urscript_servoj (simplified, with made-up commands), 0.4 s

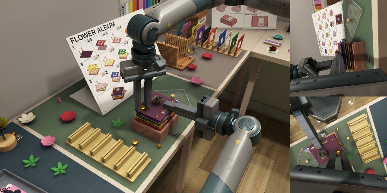R joints 95 15 -105 90 -85 76 -73, 621 -17 102, 0 0 -100, 56 83 0, 19. L joints 29 8 -79 116 -49 -90 -21, 558 -74 99, 99 -6 -14, -14 0 -99, 0. Torso joints 696. Base. Camera 252 536 631, 44 -68 -59, -83 -56 2
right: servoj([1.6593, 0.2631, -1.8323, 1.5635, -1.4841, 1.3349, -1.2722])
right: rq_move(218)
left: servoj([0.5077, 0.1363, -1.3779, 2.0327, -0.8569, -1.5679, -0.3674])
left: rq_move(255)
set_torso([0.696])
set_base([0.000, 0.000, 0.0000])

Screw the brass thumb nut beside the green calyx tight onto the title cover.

right: servoj([1.6635, 0.2610, -1.8401, 1.5596, -1.4762, 1.3292, -0.8843])
right: rq_move(232)
left: servoj([0.5027, 0.1382, -1.3787, 2.0221, -0.8581, -1.5599, -0.3584])
set_base([0.000, 0.000, -0.0002])
